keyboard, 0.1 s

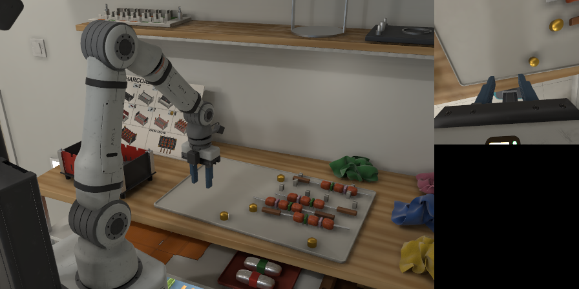R -66 664 1183, -1 100 1, 81 1 -58, 44. Base. Camera 1638, -1 42 91, 100 3 0

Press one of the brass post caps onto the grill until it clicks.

> d17 f8 s12
